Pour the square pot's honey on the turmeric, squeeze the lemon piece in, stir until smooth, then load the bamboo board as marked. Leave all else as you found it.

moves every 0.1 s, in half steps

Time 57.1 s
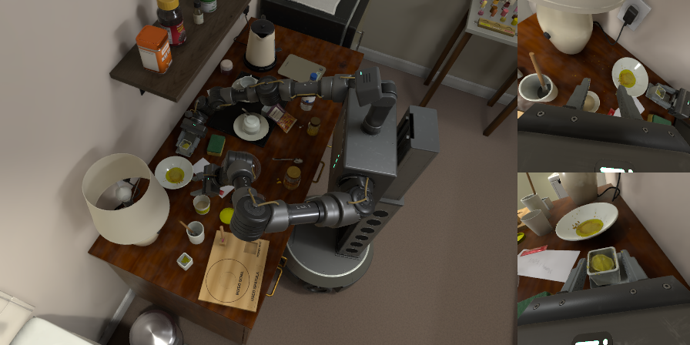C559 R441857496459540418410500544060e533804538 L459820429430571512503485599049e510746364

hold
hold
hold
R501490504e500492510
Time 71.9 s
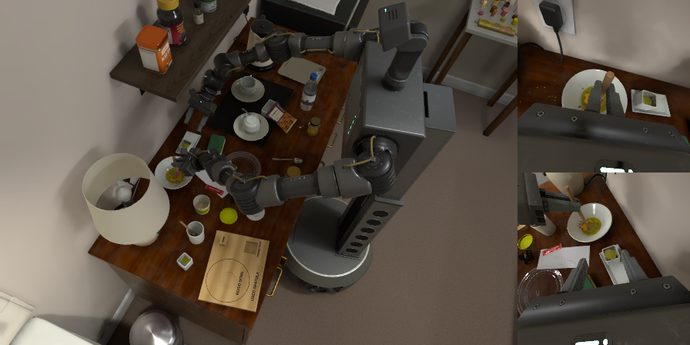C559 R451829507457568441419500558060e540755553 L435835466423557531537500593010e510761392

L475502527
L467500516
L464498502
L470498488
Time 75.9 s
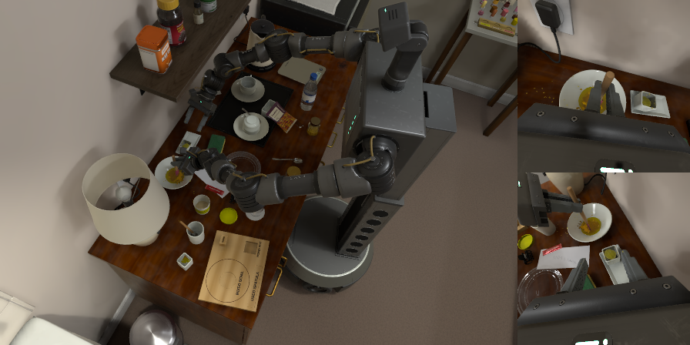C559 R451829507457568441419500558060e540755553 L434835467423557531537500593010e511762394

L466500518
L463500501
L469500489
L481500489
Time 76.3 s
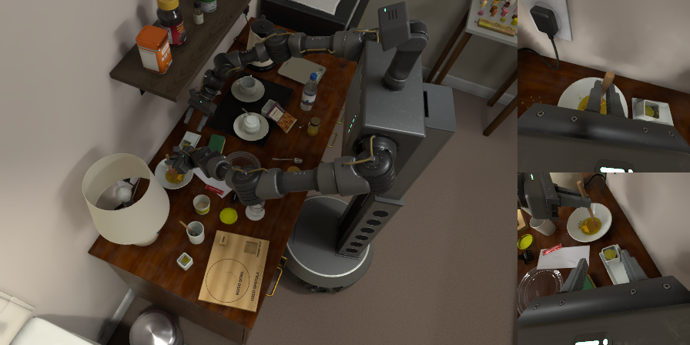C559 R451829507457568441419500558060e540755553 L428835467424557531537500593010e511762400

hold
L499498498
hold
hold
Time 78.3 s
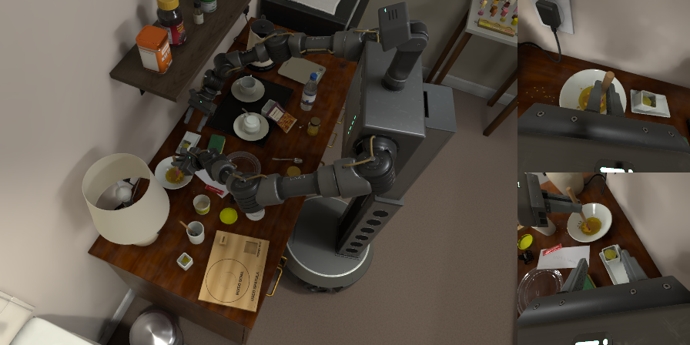C559 R451829507457568441419500558060e540755553 L435835467423557530537500593010e511762393

L472500519
L466500508
L469500499
L475498487
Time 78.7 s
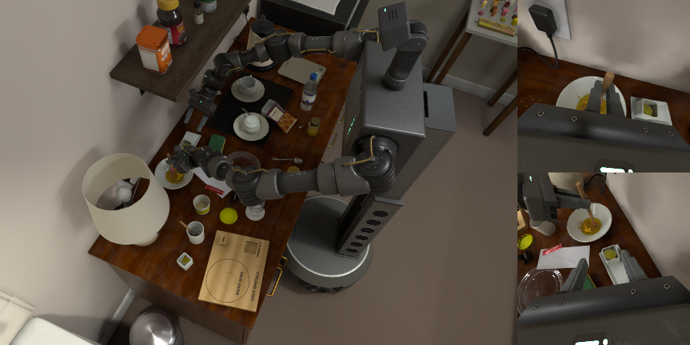C559 R451829507457568441419500558060e540755553 L429835468424557530537500593010e511762399

L486498478
L499498473
L514500472
L526500478
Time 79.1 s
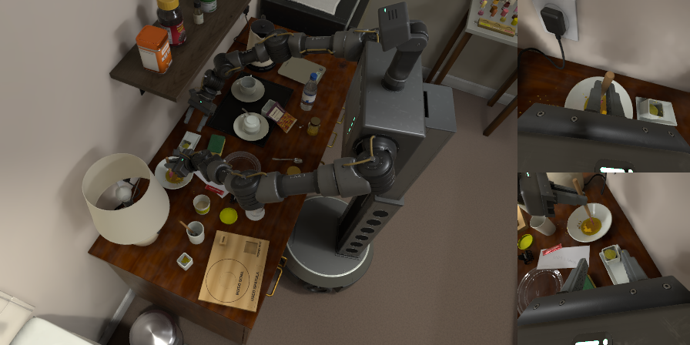C559 R451829507457568441419500558060e540755553 L429835463423557530537500593010e511762395

L532500486
L532500496
L530500507
L521500517
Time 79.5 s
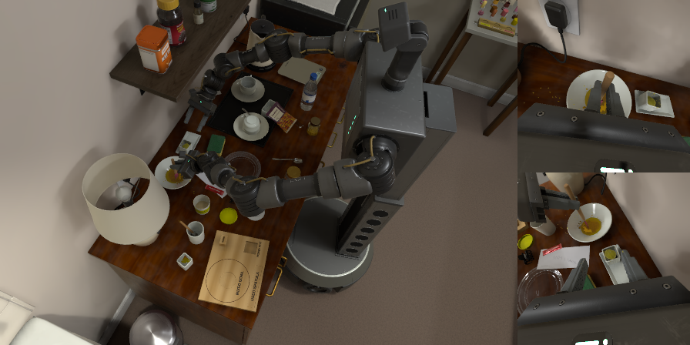C559 R451829507457568441419500558060e540755553 L435835463423557530537500593010e511762390

L510500525
L494498528
L481500525
L472498519
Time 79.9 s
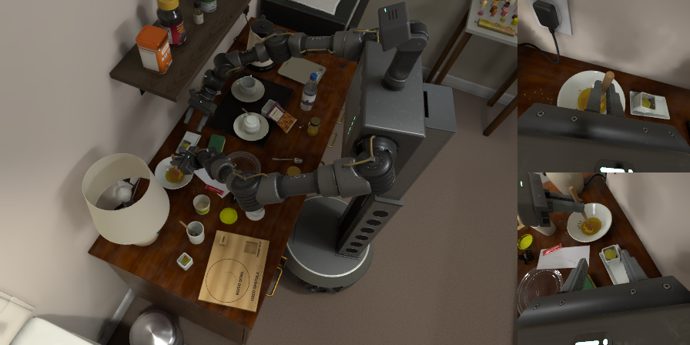C559 R451829507457568441419500558060e540755553 L433835468424557531537500593010e511762395

L467500510
L469498499
L475500487
L489500486
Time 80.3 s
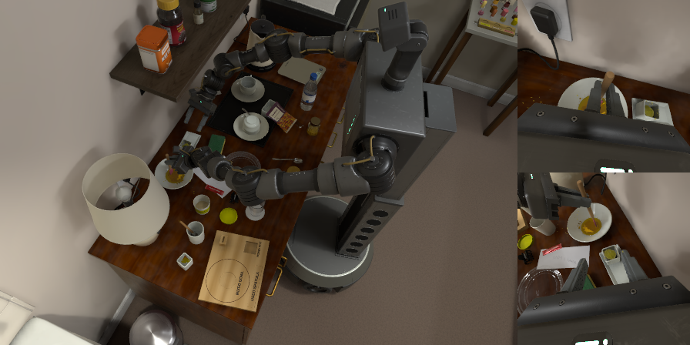C559 R451829507457568441419500558060e540755553 L428835467424557531537500593010e511763399

L505502486
L520502487
L530502487
L532500486
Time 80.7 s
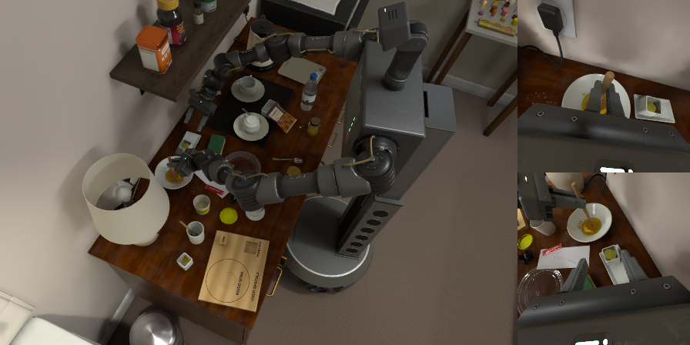C559 R451829507457568441419500558060e540755553 L432836465423557530537500593010e511763395

L530498490
L522498493
L513498500
L499500506
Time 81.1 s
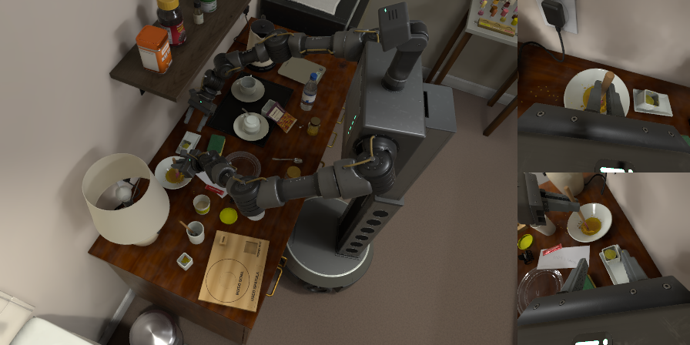C559 R451829507457568441419500558060e540755553 L435835464423557530537500593010e511762391

L487502510
L477502513
L470500513
L469498512
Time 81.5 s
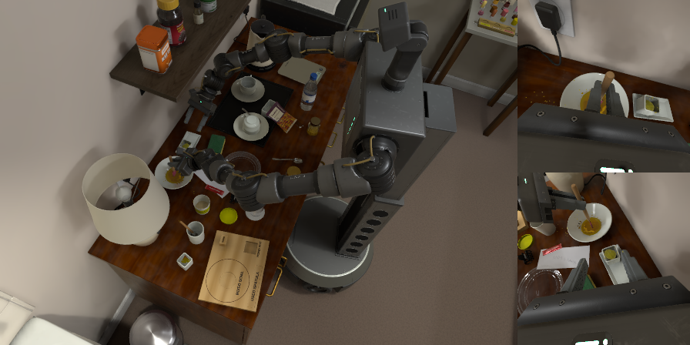C559 R451829507457568441419500558060e540755553 L431836466424557531537500593010e511763395

L472496506
L482496499
L490496490
L504498482
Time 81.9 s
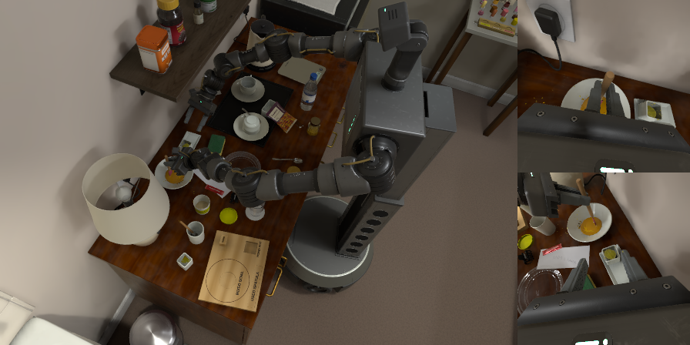C559 R451829507457568441419500558060e540755553 L428835466424557530537500593010e511763398

L515500476
L526500478
L532500486
L532498496e496492478
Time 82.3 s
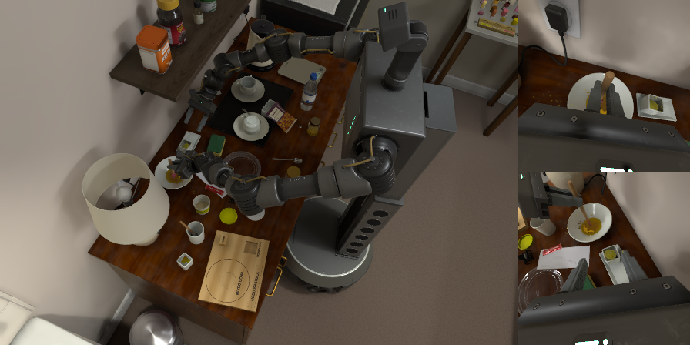C559 R451829507457568441419500558060e540755553 L432835462423557530537500593010e511762391

L530500507
L519498518
L510502525
L494500528
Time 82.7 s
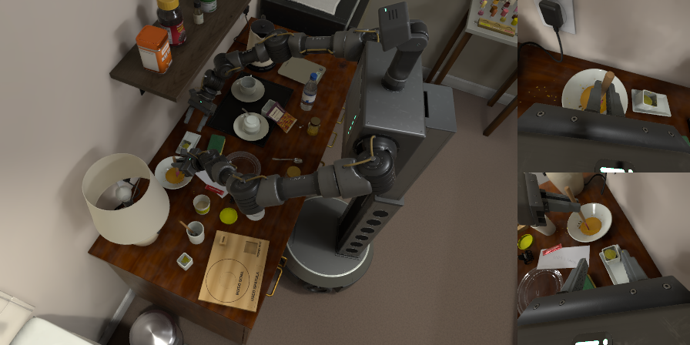C559 R451829507457568441419500558060e540755553 L435835465423557530537500593010e511762392

L481500525
L472498519
L467498510
L470500498
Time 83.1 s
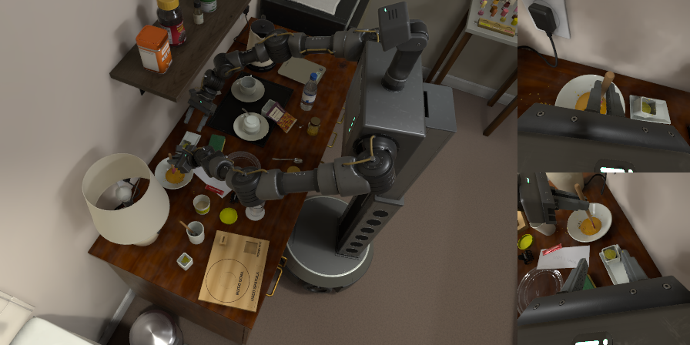C559 R451829507457568441419500558060e540755553 L430835469424557530537500593010e511762399

L475500487
L486500488
hold
L499498498
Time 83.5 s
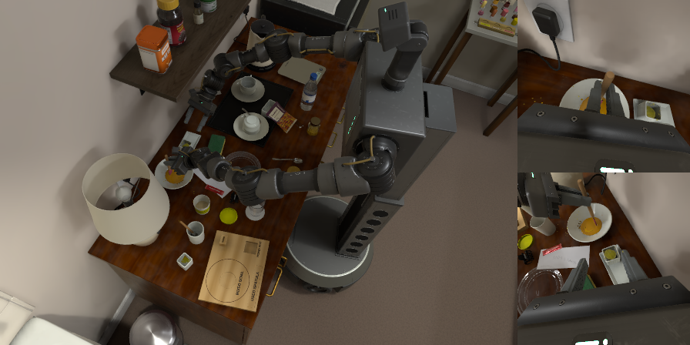C559 R451829507457568441419500558060e540755553 L428835467424557530537500593010e511762400

hold
hold
L500500500
hold
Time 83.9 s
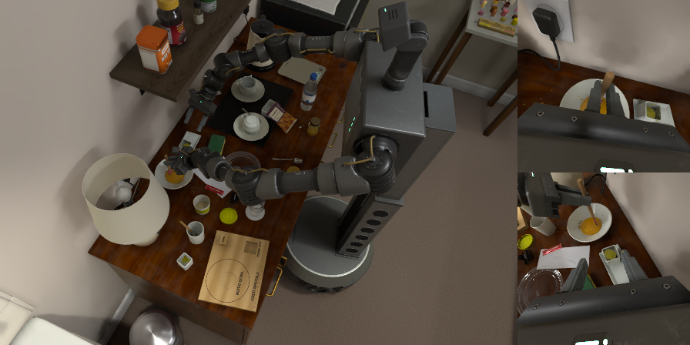C559 R451829507457568441419500558060e540755553 L427835467423557530537500593010e511762400

hold
L503500490
L507498480
L514498472
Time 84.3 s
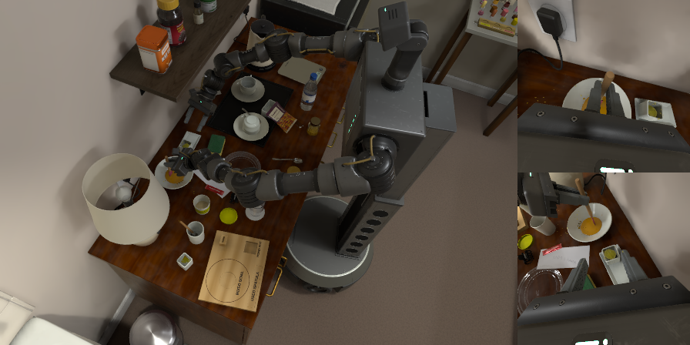C559 R451829507457568441419500558060e540755553 L428835465423557530537500593010e511762398

L525500476
L532500486
L535500496
L529498508
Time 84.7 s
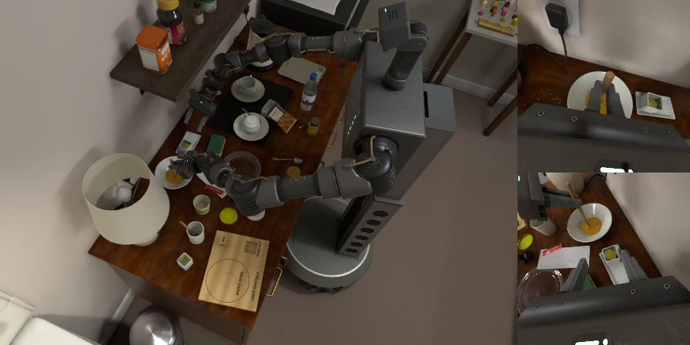C559 R451829507457568441419500558060e540755553 L434835462423557531537500593010e510761391

L521500517
L508500524
L496500528
L481500525
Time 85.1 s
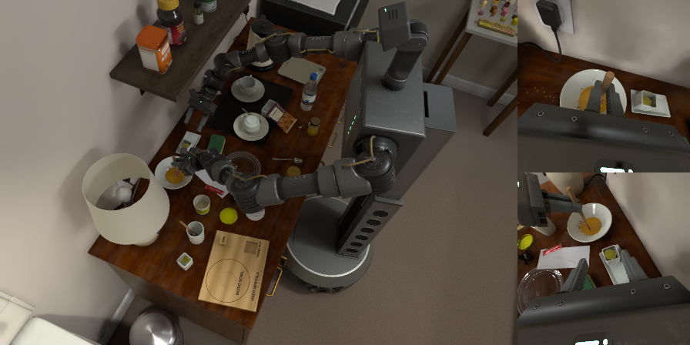C559 R451829507457568441419500558060e540755553 L435835467423557530537500593010e511762393

L472500519
L466500508
L469498499
L477500490
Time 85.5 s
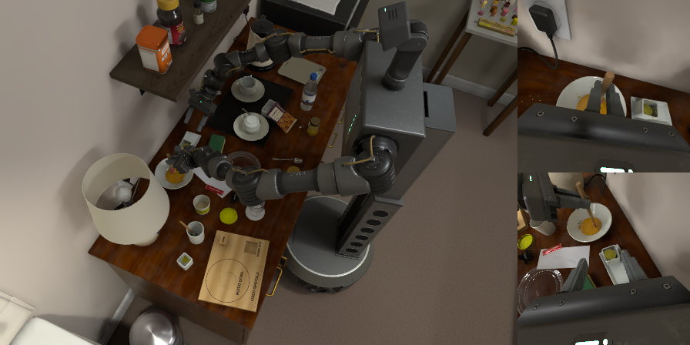C559 R451829507457568441419500558060e540755553 L429835468424557530537500593010e511763399

L487500487
L505502486
L517502487
L529502485
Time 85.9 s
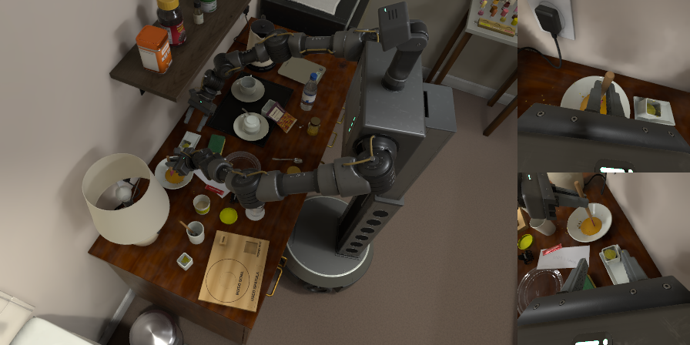C559 R451829507457568441419500558060e540755553 L430836466423557530537500593010e511762397

L533500484
L531498488
L525496493
L513498500
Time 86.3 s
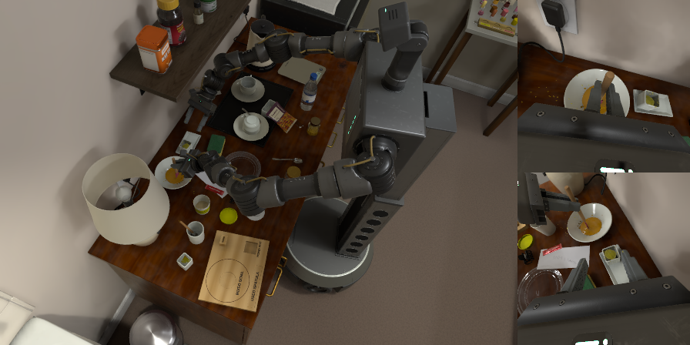C559 R451829507457568441419500558060e540755553 L435835464423557530537500593010e511762391

L499500506
L486502511
L477502513
L470500513
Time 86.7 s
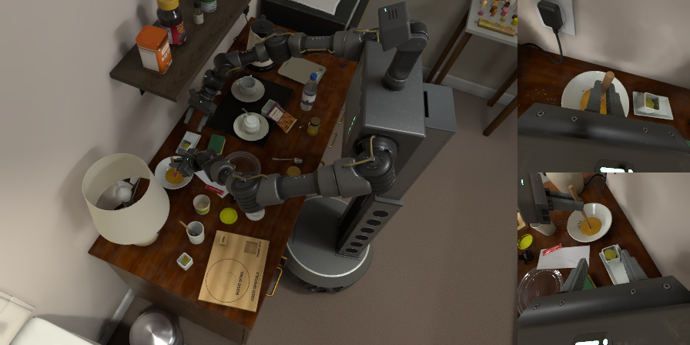C559 R451829507457568441419500558060e540755553 L433836465424557530537500593010e511762393

L469498512
L473496508
L481498502
L491498492
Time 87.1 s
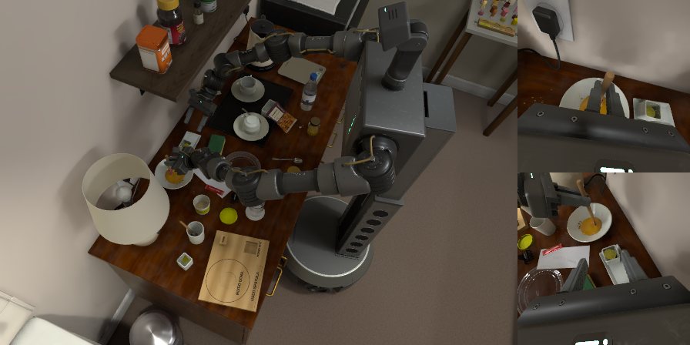C559 R451829507457568441419500558060e540755553 L428835467424557531537500593010e511763399

L501498479
L515498473
L525498476
L532500486
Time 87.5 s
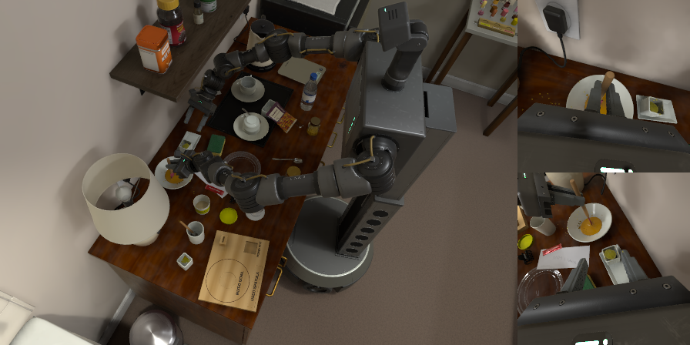C559 R451829507457568441419500558060e540755553 L431835462423557530537500593010e511762393

L532500496
L529500508
L522500519
L508500524
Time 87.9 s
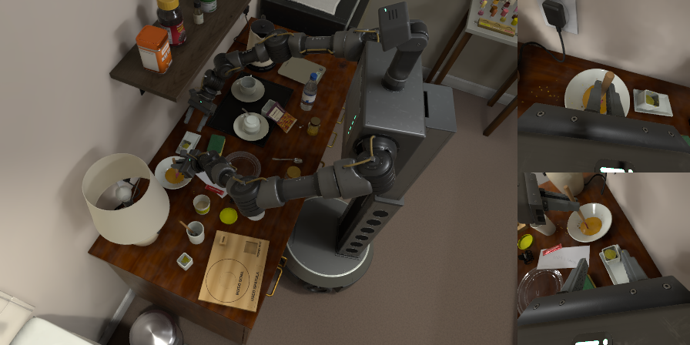C559 R451829507457568441419500558060e540755553 L436835464424557531537500593010e511762390

L496500528
L481498525
L472498519
L466500508
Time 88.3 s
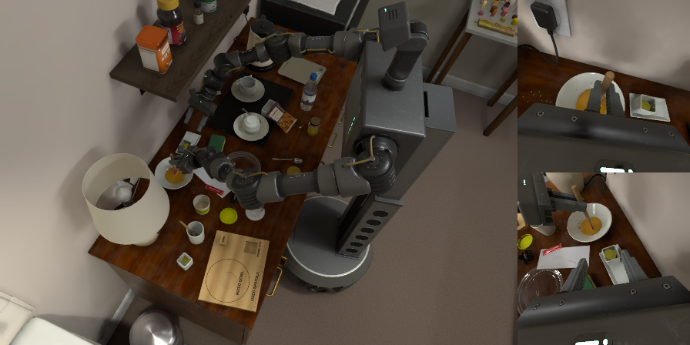C559 R451829507457568441419500558060e540755553 L432835468424557531537500593010e511763396

L469500499
L476500488
L487500483
L503500480
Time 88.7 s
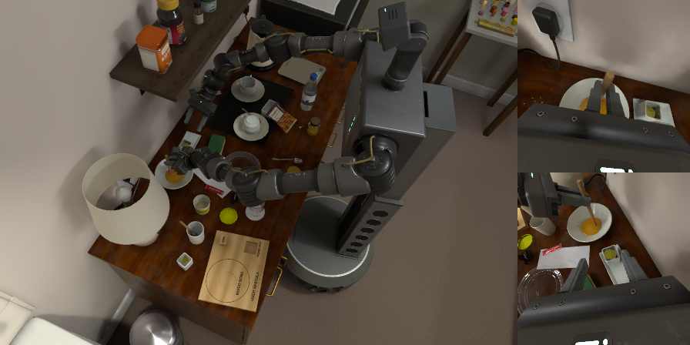C559 R451829507457568441419500558060e540755553 L428835466424557530537500593010e512763399

L515500481
L527500482
L532500486
L532500493
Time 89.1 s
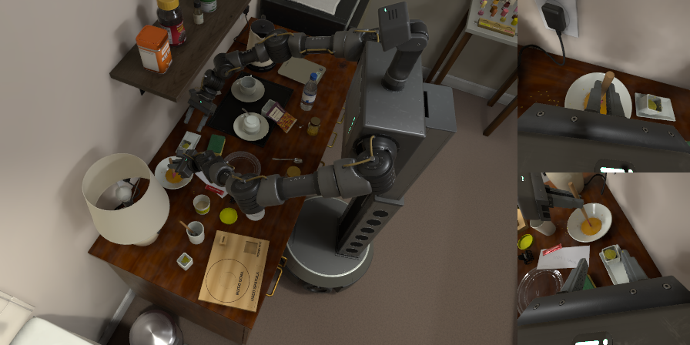C559 R451829507457568441419500558060e540755553 L433835463423557530537500593010e511762393

L527498499
L516498505
L505500514
L489502519
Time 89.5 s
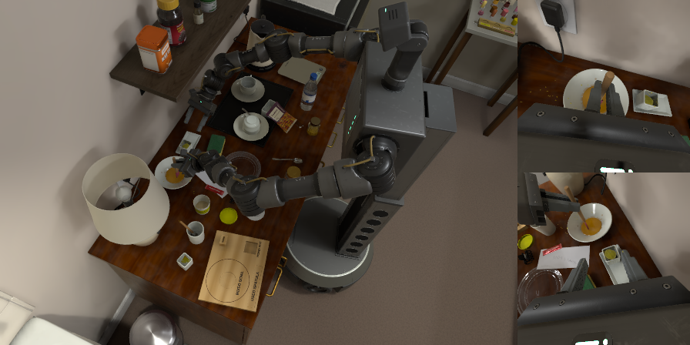C559 R451829507457568441419500558060e540755553 L435835465424557531537500593010e511762391

L479502519
L471500515
L469498512
L471498505
